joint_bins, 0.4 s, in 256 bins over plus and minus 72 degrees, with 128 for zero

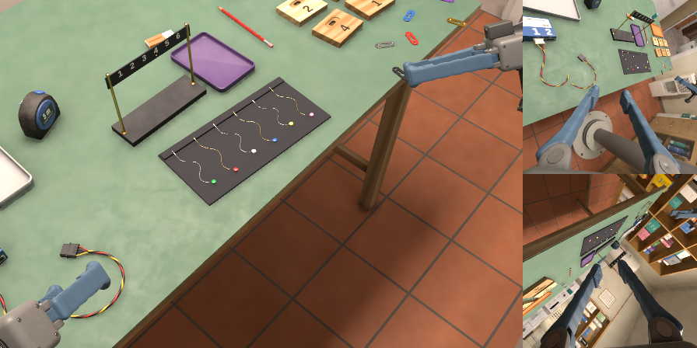R joints -47 51 28 128 -77 37 -36, 403 -319 136, 70 64 -32, -41 72 56, 33. L joints 17 65 -14 113 -102 75 -18, 501 277 170, 33 -67 -66, -46 -73 50, 43. Camera 176 349 748, 38 -46 -80, -77 -64 1

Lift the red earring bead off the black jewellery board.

147 114 106 121 130 109 140 26 144 119 116 121 118 140 156 29
